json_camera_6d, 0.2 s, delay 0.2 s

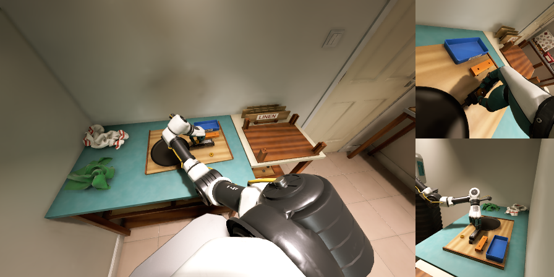R -63 13 826, -2 68 73, 78 -45 43, 17, tips 15 30 124, 24 62 125, 6 61 124, -10 41 57, -22 41 52. Base. Head -38 47. Camera 1493, 1 -67 -74
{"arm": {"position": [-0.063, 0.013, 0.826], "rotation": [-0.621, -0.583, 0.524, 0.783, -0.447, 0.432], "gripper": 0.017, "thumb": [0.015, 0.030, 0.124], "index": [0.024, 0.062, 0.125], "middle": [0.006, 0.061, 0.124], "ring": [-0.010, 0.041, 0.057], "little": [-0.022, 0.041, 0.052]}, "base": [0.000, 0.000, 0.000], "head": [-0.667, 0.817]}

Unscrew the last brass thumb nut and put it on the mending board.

{"arm": {"position": [-0.063, 0.012, 0.827], "rotation": [-0.999, 0.035, -0.039, -0.052, -0.735, 0.676], "gripper": 0.002, "thumb": [0.017, 0.044, 0.119], "index": [0.023, 0.056, 0.122], "middle": [0.006, 0.056, 0.122], "ring": [-0.011, 0.044, 0.055], "little": [-0.022, 0.042, 0.051]}, "base": [0.000, 0.000, 0.000], "head": [-0.665, 0.816]}
